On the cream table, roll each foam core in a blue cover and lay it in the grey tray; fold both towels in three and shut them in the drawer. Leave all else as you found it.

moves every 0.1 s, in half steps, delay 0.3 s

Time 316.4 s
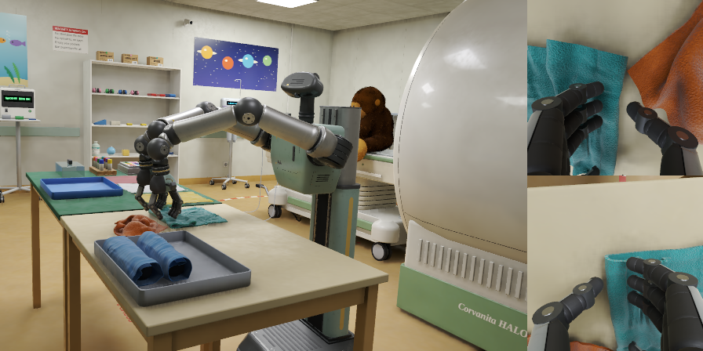C509 R395601683512599507584486552028t500477645i523522647m500522647r477522646e439512731 L415600649512599507415513448027t500523644i523478647m500478647r477478647e485507645

R503508502 L505510503
R502508501 L503508502
R503506502 L503506499
R503504502
Rr500500501
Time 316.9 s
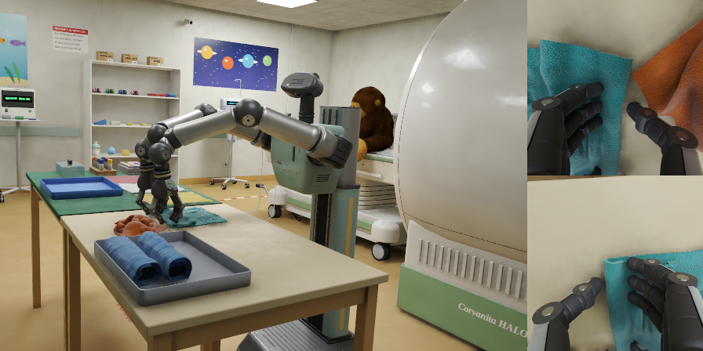C509 R395605683512599507584486552028t500477645i523522647m500522647r477522646e438514731 L416604650512599507415514448027t500523644i523478647m500478647r477478647e485508644

Lt500501501m500501500
hold
Rt500501500i500497499m500498499r500499500 Lt500500501i500502500m500502500r500502500
R505502503498500503500t500504501i500494500m500495500r500495500 L506502501498500503500t500496500i500505500m500505500r500505500e498510492
R507502504496500507500 L507502504497500505500t500495500e503508483
R506500506495500509500t500504500i500495500m500496500r500495500 L507502504496500507500t500495500i500505500m500505500r500505500e505502482
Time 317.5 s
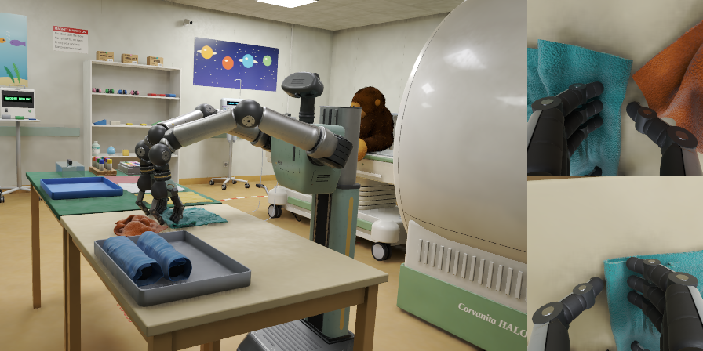C509 R395605683512599507584486552027t500477645i523522647m500522647r477521647e438514731 L416604650512599507415513448027t500523645i523478647m500478647r477478647e485508644

R504500505495500509500t500506500i500494500m500495500r500495500 L506500501493500508500t500495500i500505500m500505500r500505500e507498483
R505500503495500509500t500506500i500494500m500495500r500495500 L506500501493500508500t500495500i500505500m500505500r500505500
R505500503495500509500i500494500m500495500r500495500 L505502503495500509500t500495500i500505500m500505500r500505500e506502481
R505500503493500508500t500506500i500494500m500495500r500494500 L507502504495500509500t500495500i500506500m500505500r500505500e505504478
R505500503493500508500t500506500i500494500m500494500r500494500 L508502502495500509500t500495500i500505500m500505500r500505500e508502477
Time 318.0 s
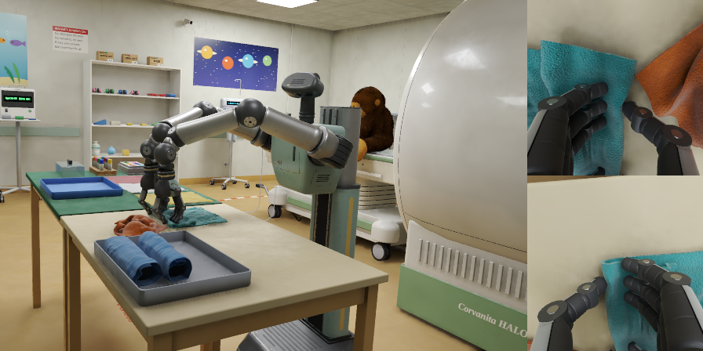C509 R396605684506600504585493552017t500482645i523515647m500517647r477516647e436512738 L417604651506600504415507448016t500517645i523484647m500484647r477484647e486508640

R504500505495500509500t500507500i500493500m500494500r500494500 L506500501493500508500t500495500i500505500m500505500r500505500e507500483
R507502504495500509500t500507499i500493499m500494499r500494499 L506500501493500508500t500494500i500506500m500506500r500505500
R505502503t500502499i500493499m500493499r500494499 Lt500498500i500506500m500506500r500505500
Ri500493499m500493499r500494499 Lt500498499i500506499m500507499r500506500
Rm500493499r500494499 Li500507499m500508498r500506499
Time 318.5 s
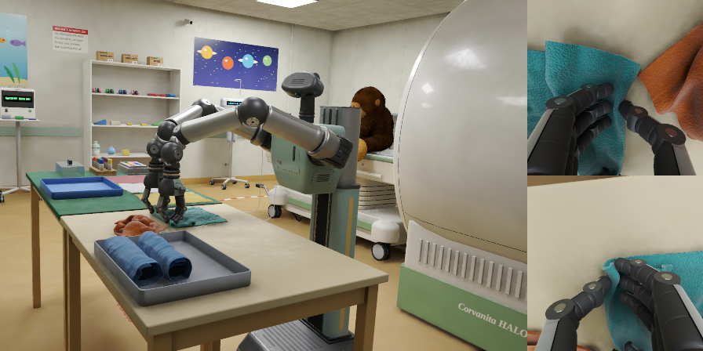C509 R397604684498600499585502552007t500488646i523508648m500512648r477509647e433509746 L418604651499600499415498448007t500513646i523490647m500489647r477491647e489506634

Rm500497499r500495500 Li500507499m500503498r500506499
Rt500506498i500498499m500496499r500499500 Lt500495498i500501499m500503499r500502499
Rt500511495i500496497m500493497r500498498 Lt500490497i500502499m500505498r500503499
Rt500516493i500493496m500491496r500496497 Lt500486494i500504497m500508497r500505497
Rt500516493m500490496r500495497 Lt500483493i500506497m500510496r500507497
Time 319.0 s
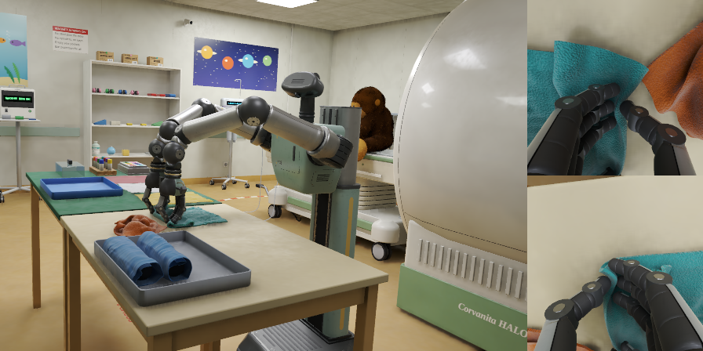C509 R398604684497600498585504552005t500486646i523502647m500509648r477503647e433508749 L418604651497600498415497448005t500515646i523497647m500491647r477496647e489506633

hold
Lt500485493
R503494502 L506496501499500502500
R506486506499500502500 L508486502
R510480508498500503500 L511480504499500502500
R510476508 L510476506498500503500
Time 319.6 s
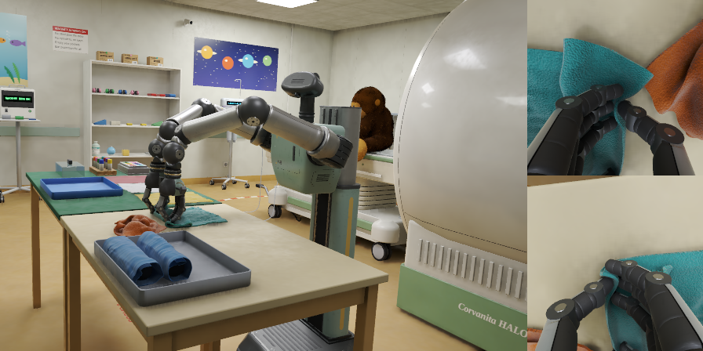C509 R397605684497600498585504552003t500489645i523498645m500510648r477501645e433508749 L418604651497600498415497448003t500512646i523500645m500491648r477498646e489506633

R510474506498500503500 L510474506
R510476506 L510476503498498503500
R507482504 L508484502
hold
hold
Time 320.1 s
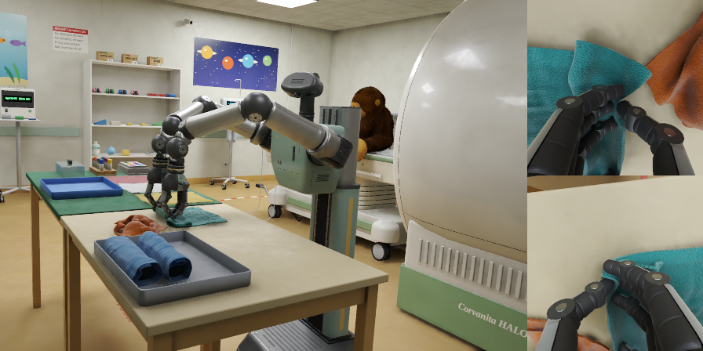C509 R399600685495600496585506552002t500490645i523496644m500510648r477501645e433505753 L420599653495600497415494448002t500511645i523501644m500491648r477499646e492502632

hold
R510490508498500503500 L511490504499498502500
R518482512497500505500 L520480509498494503500
R523478515497500505500 L523478513497492505500
R523480515497502505500 L524482514497492505500
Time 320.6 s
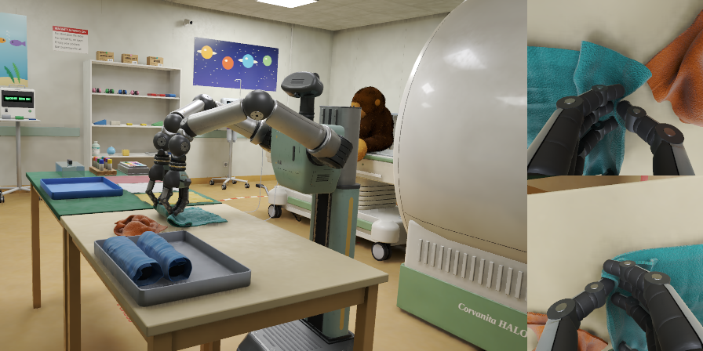C509 R400598686495600496585506552002t500490645i523496644m500510648r477501645e434504754 L420597653494600496415493448002t500511645i523501644m500491648r477499646e493501631

R523484515497500505500 L525484512497492505500
R525488516498500503500 L525486512499492506500
R528488516497500505500 L529490514499492506500
R529490518497500505500 L530492517497490505500
R530494521497500505500 L531492518497490505500e511488497
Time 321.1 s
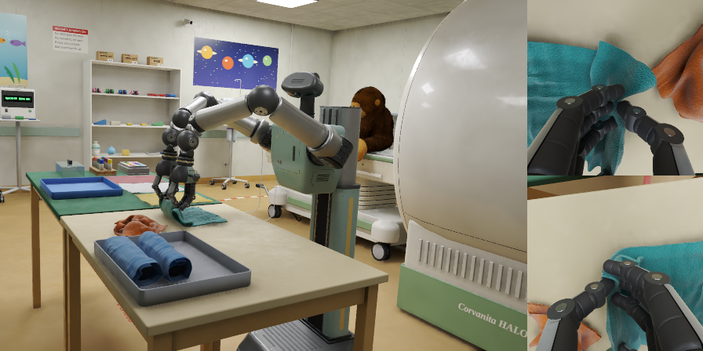C509 R405593689490599493585512552002t500490645i523496644m500510648r477501645e434500762 L426592656490599493419488443002t500511645i523501644m500491648r477498646e497497628

R531494522497500505500 L533494518499492506500e512488495
R532494520496500507500 L533496518499492506500
R534496521498502508500e505490524 L535496519498492508500
R533498523497502505500 L535496519496492507500
R534498521497500505500 L535498519497492505500
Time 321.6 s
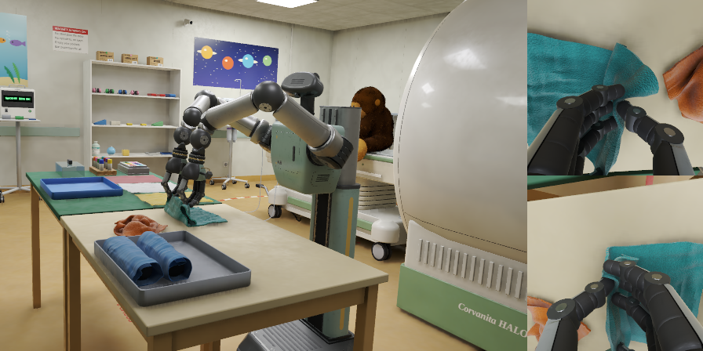C509 R413591694485598490584518552002t500490645i523496644m500510648r477501645e434499770 L433591660485598491425482437002t500511645i523501644m500491647r477498646e501493625

R531502522496500507500 L535502519497492505500
R531504522496500507500 L536504518498492508500
R532506520497500505500 L534506517498494508500
R534508521497500505500 L534508517497494505500
R532508520497500505500 L533510518497494505500
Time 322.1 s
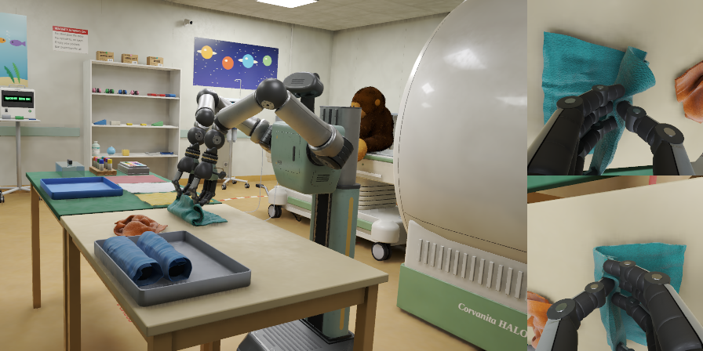C509 R422591699479597487583525551002t500490645i523496644m500510648r477501645e435497777 L442590666479597487431476432002t500511645i523501644m500491647r477498646e503491625

R530510521497500505500 L531510518497496505500
R526510519500500504500e503498504 L531510515498496503500
R527512517500502504500e500498500 L531512515498496503500
R526514515e497502501 L527514513500496504500
R525516516499500502500e497504501 L525514512
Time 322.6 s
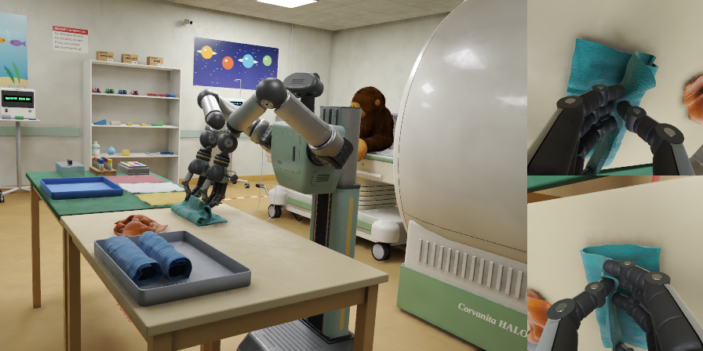C509 R430593704474595483581531550002t500490645i523496644m500510648r477501645e435498782 L450593671473595484436470429002t500511645i523501644m500491647r477497646e502491626

R522516514499500502500 L524516511499498502500
R520514513499500502500 L522516510499496502500
R518514512 L520516509
R515514511 L518514508e493502512
R511514509 L515514506
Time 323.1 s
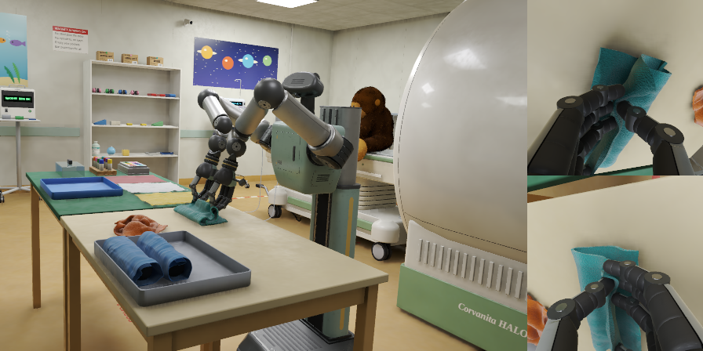C509 R436597708471594482580534549002t500490645i523496644m500510648r477501645e436497782 L456596675471594483439468428002t500511645i523502644m500491647r477497646e500491628

R511514509 L511512504
L509508500
L505502498
hold
hold
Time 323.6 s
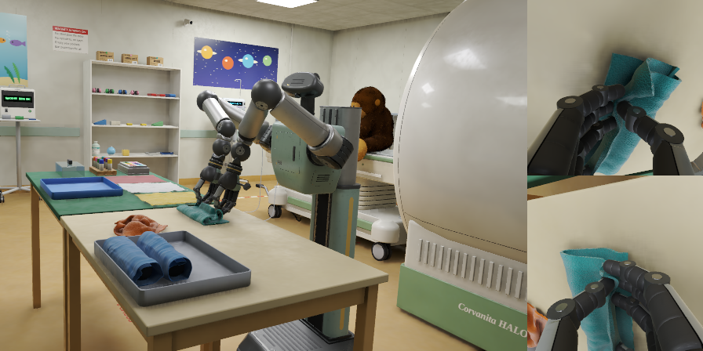C509 R440601710471594482580534549002t500490645i523496644m500510648r477501645e435499782 L460600677471594482440468427002t500511645i523502644m500491647r477497646e498492631

R503500504503500499500t500510495i500501500m500492496r500499499 L505500498499502497500t500489495i500498501m500508497r500504498
R503502504504500497500t500500498i500511502m500500498r500508501 L505500498500506496500t500499497i500489502m500499498r500494499
R503502502503500495500t500489500i500517502m500510499r500518502 L505502498501506494500t500510499i500480503m500489499r500486500
R503502502503502495500t500485500i500520501m500512499r500519501 L505502498501506494500t500513500i500484502m500487500r500486500
R503500502503502495500t500484501i500516501m500512500r500516501 L504500500501506494500t500514501i500484501m500487500r500484500
R504500500505500496500t500491500i500513501m500507500r500508500 L504500500501506494500t500508501m500493500r500490500
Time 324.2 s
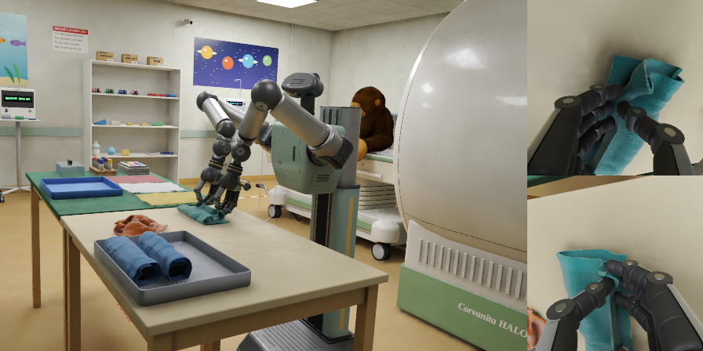C509 R440602711472595483580532550004t500490644i523501645m500511647r477505645e435499781 L461601677472595483437469429004t500511644i523496645m500490647r477493646e498492631

R504500500505500496500t500496500m500503500 L506500501501508494500r500495500
R504500500503500495500 L506500501501506494500
L503500502502504497500
L502500501
hold
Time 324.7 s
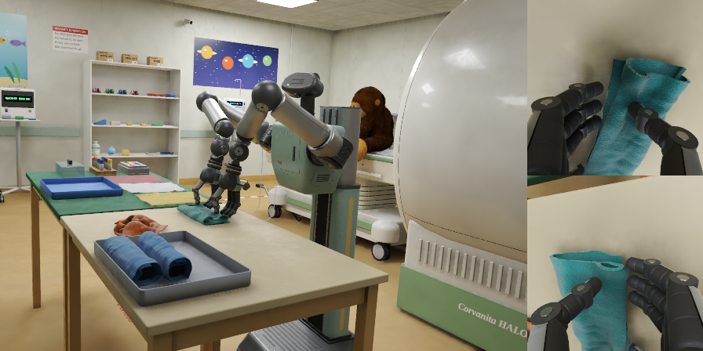C509 R441602711477596486582527550031t500475645i523522646m500523647r477523646e434500781 L462601677477596486431474432030t500524645i523477647m500477647r477477646e499493629

hold
R510498503502500497500 L509498500500504496500
R514498508504500493500 L515498502502510492500
R514498508507500492500 L518498501503512490500
R515498506507500492500 L520498502503512490500
R515498506505500491500 L520498502505510491500
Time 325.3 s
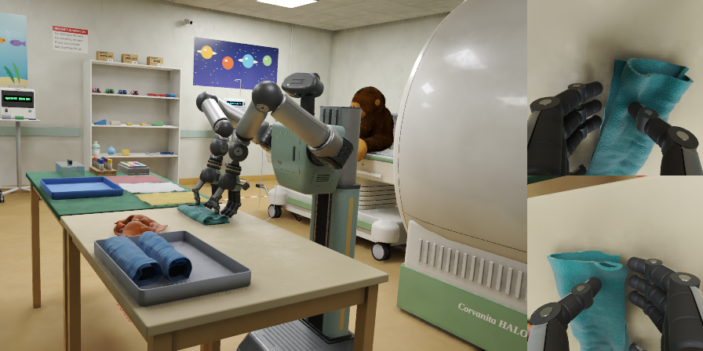C509 R442602711479597487583525550031t500475645i523523647m500523646r477523646e434500782 L462601677479597487429476434030t500525645i523477647m500477647r477477646e499494628

R514498508505500491500 L520498502504508493500
R514496508504500493500 L521498503504506493500
R514496508504500493500 L522496501504506493500
R514494508505500491500 L521494500502506492500
R513492505507500492500 L517492498501506494500
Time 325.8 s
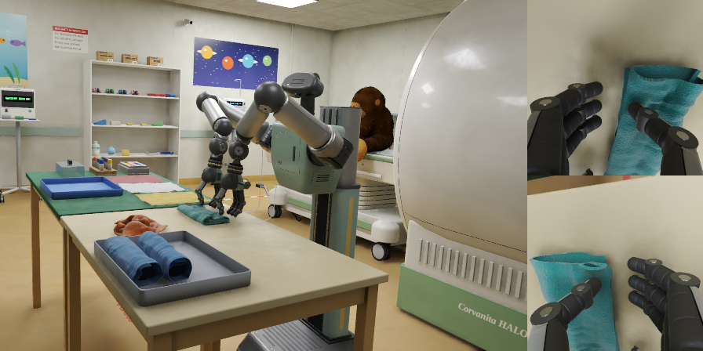C509 R445602714487599492584516551031t500475645i523523647m500523646r477523646e434500782 L467601678486599492421484441030t500525645i523477647m500477647r477477646e501494624

R509484505506500494500 L514484499503506495500
R509474505503500495500e511482504 L513476498503504495500
R509464505503500495500 L510466499503506495500
R507460504503500495500 L508460498503506495500
R504474500 L505474498
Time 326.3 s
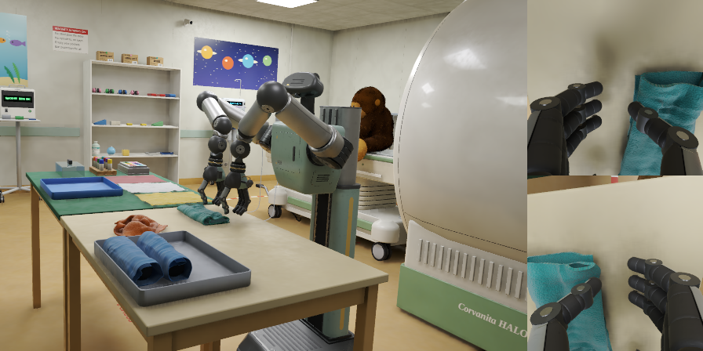C509 R448600716494600496585507552031t500475645i523523647m500523647r477523646e435499783 L472599678492600495417491445030t500525645i523477647m500477647r477477646e504494621

hold
R500498500
hold
hold
B504506498
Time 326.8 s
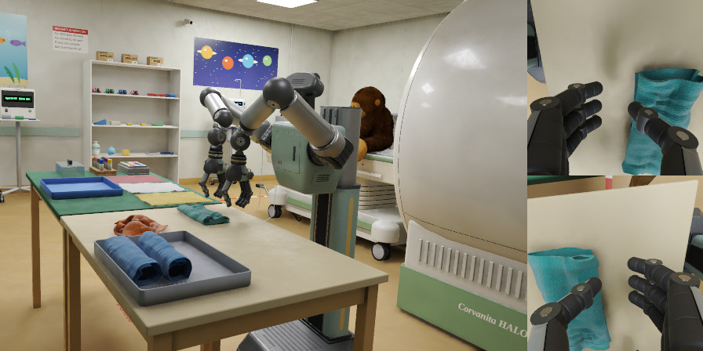C509 R449593716497600498585504552031t500475645i523523647m500523646r477523646e437495785 L474593678495600497415494448030t500525645i523477647m500477647r477477646e508491619

B512517495
B520529491
B526538488
B531545486
B533548485
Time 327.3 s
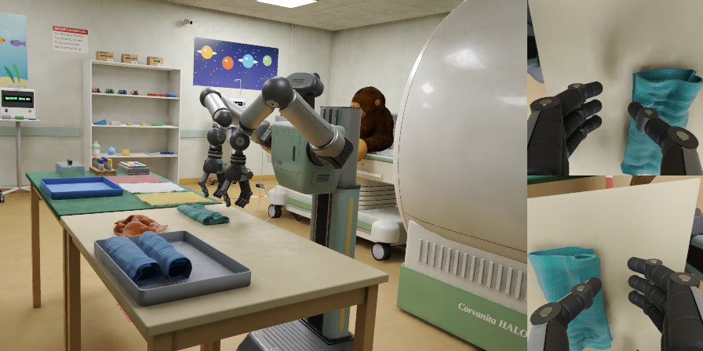C509 R449593715497600497586504551031t500475645i523523647m500523646r477523646e437495782 L473592676495600496415494448030t500525645i523477647m500477647r477477646e506491615

R504498505 B534550484
B532546485
B528541487
B522532490
B515522493
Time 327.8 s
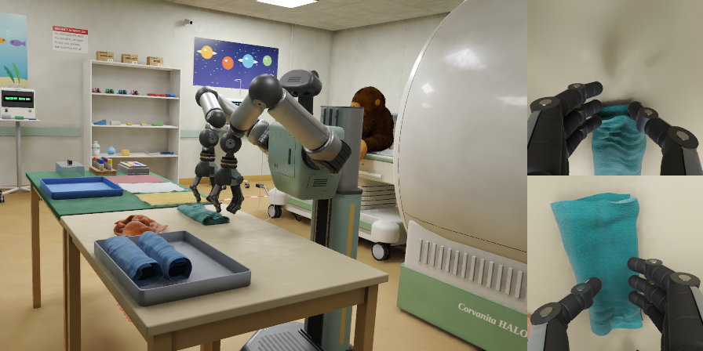C509 R444593690497600498588504547031t500475645i523523647m500523646r477523646e436495759 L465593650495600497412495453030t500525645i523477647m500477647r477477646e496491589

B507510497
L502496508
hold
hold
hold
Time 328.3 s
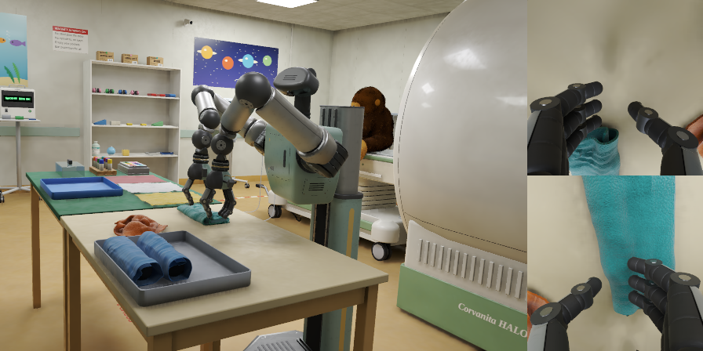C509 R440593674497600498590503544031t500475645i523523647m500523646r477523646e434495745 L460593634495600498410495456030t500525645i523477647m500477647r477477646e489491573

hold
hold
hold
hold
R495490493500506500500 L491488488500512500500
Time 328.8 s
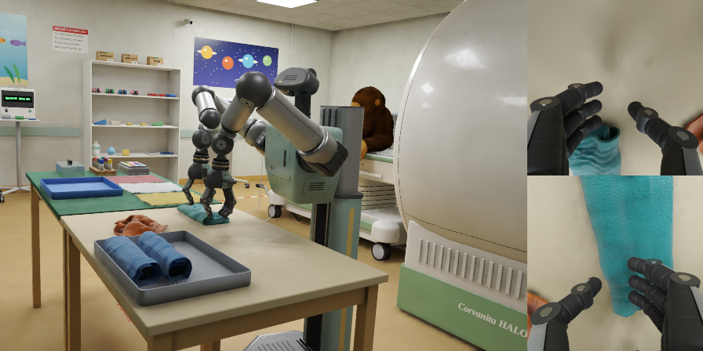C509 R440593675497600498590504544031t500475645i523523647m500523647r477523646e434495745 L460593635495600497410494456030t500525645i523477647m500477647r477477646e489491573

R486482483500510500500 L478480474501524498500
R485480478501512498500 L473476467501530498500
R485480478501514498500 L473478467501530498500
R487482479501514498500 L472478468499530497500
R487482479500512500500 L473480471499530497500
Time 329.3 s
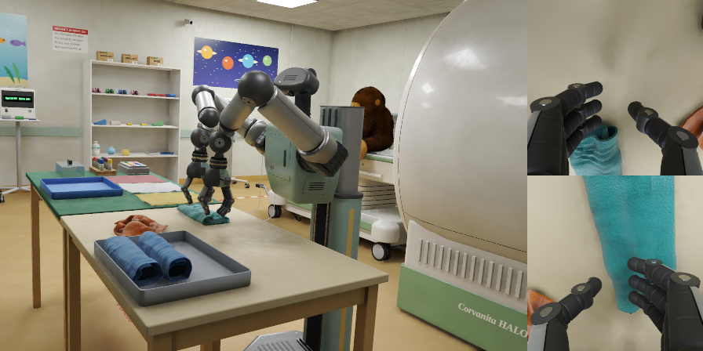C509 R438591674497600498591503540031t500475645i523523647m500523647r477523646e434494744 L458591632495600498407495464030t500525645i523477647m500477647r477477646e491490571

R487484479500512500500 L470482472500530500500
R485486478500512500500 L468484471500528500500
R486486476501514498500 L467484473501528498500e504490505
R486488476501514498500 L467486473501530498500
R486490476500512500500 L466488474500530500500
